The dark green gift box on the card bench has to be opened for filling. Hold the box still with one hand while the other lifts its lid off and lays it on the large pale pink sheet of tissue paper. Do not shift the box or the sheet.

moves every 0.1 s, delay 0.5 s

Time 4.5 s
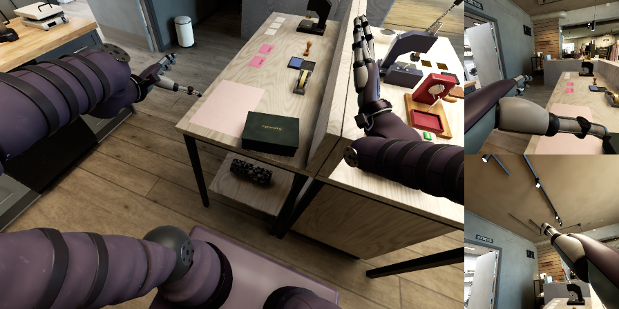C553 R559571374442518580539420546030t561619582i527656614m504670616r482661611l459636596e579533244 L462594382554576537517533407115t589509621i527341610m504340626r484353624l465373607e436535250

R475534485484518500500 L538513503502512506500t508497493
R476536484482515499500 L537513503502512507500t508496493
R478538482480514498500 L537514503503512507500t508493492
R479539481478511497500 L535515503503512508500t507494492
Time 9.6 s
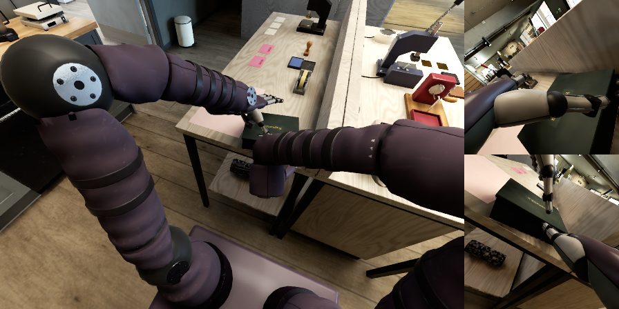C553 R533649337506599510553488584030t561619582i527656614m504670616r482661611l459636596e560533261 L524633388520596519428528436115t608488602i527341610m504340626r484353624l464373606e450534301

Rm501500500 L500511499t499499501
L500507499
L500504499t500501501
L500501499t500503500
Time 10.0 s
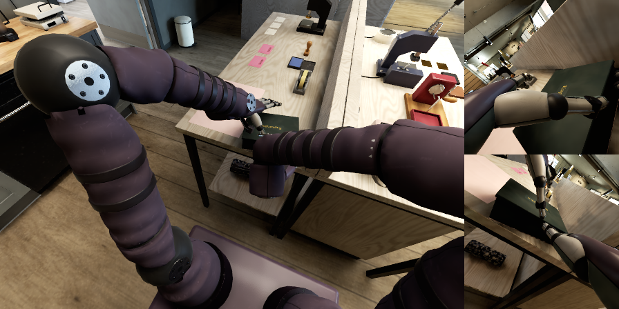C553 R533649337506599510553488584030t561619582i527656614m504670616r482661611l459636596e560533261 L523639389520596520429528435115t608489602i527341610m504340626r484353624l464373606e451535304

L500500499t500504500
Lt500504500
hold
Lt500501501
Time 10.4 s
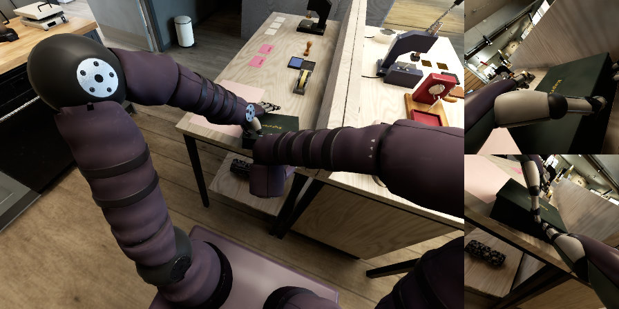C553 R533649337506599510553488584030t561619582i527656614m504670616r482661611l459636596e560533261 L523643389520596520429528435115t606488603i527341610m504340626r484353624l464373606e452536307

Lt499501501
hold
Lt499501500
Lt499500501
Lt499499501
Lt499498501
L501498499498500500500t499499501
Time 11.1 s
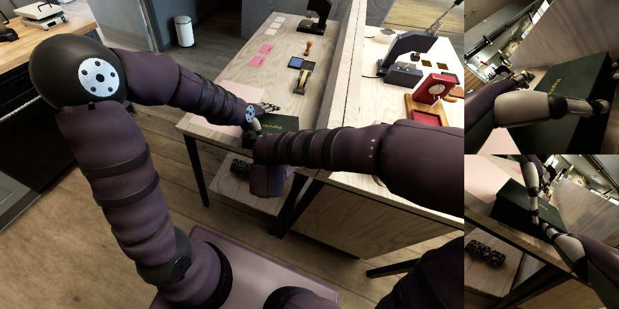C553 R533649336506599510553488584030t561619582i527656614m505670616r482661611l459636596e560533261 L523643389520596520430528435115t606493604i527341610m504340626r484353624l464373606e452536308

L503496499496500501500t499499501
L504496499496500501500t499500501
L504496499496500501500t499501501
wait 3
Lt499501501m500505504r500503502
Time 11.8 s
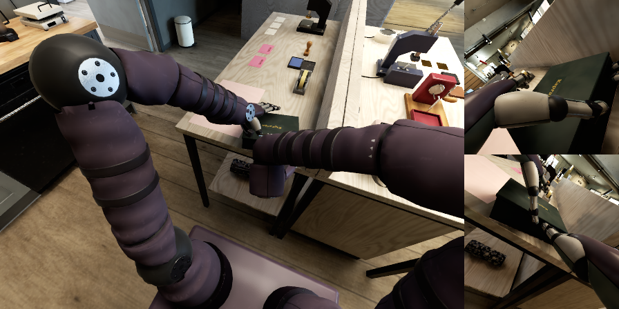C553 R533649337506599510553488584030t561619582i527656614m505670616r482661611l459636596e560533261 L523643389520596519430527434115t604492606i527341610m504340626r484353624l464373606e452536308

Lm500506505r501506504
Lm500506505r501506504
Lt499500501m500506505r501506504
Lm500506505r501506504
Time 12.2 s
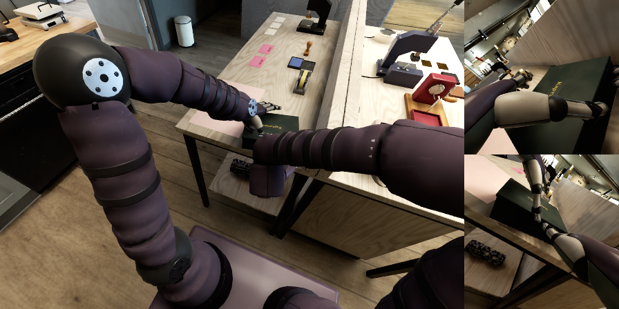C553 R533649336506599510553488584030t561619582i527656614m505670616r482661611l459636596e560533261 L524642389519597515429524433115t603493607i527341610m504340626r484353624l464373606e453536307

Lm500507504r501506504
Lm500507504r501507504
Lt499500501m500507504r500507503
Lm500507504r500507503
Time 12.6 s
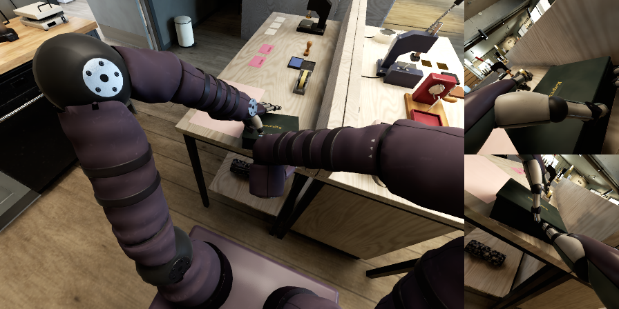C553 R533649336506599510553488584030t561619582i527656614m505670616r482661611l459636596e560533261 L524642389519597515429524433115t602493608i527341610m504346631r485360628l464373606e453536307

Lm500507504r500507503
Lm500507504r501507503
Lt499499501m500507504r501507503
Lm501506503r502507503
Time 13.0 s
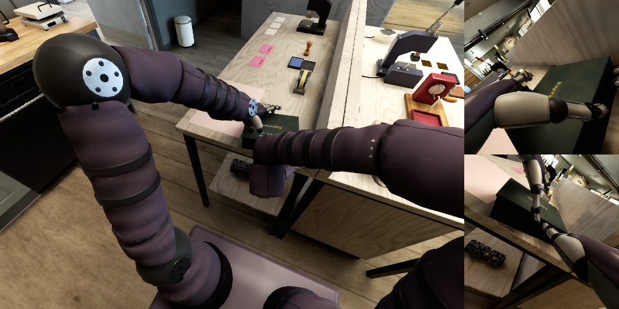C553 R533649336506599510553488584030t561619582i527656614m505670616r482661611l459636596e560533261 L524642389519597515429524433115t602493608i527341610m504355637r486368633l464373606e453536307

Lr502507503
L499498498t498497501m501503501
L499496499
R500499500 L500495502
R500498500 L502494507
R500492498 L503494512t494497505m501502501
R500486496 L503496515m501503501
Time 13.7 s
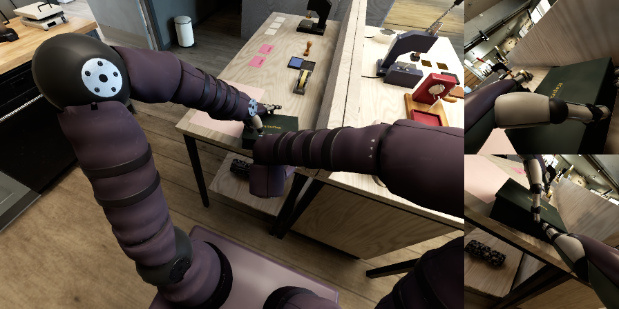C553 R533649336506599510553488584030t561619582i527656614m504670616r482661611l459636596e560533261 L525641389519597516429525434115t602496608i527341610m503362641r486376637l464373606e453536307

R500481496 L503497514m501504502r502503501
R500481498 L502498511t495495505
R502485506 L502499506t492491502m501504502r502504502
R503492513 L501500503t473495516
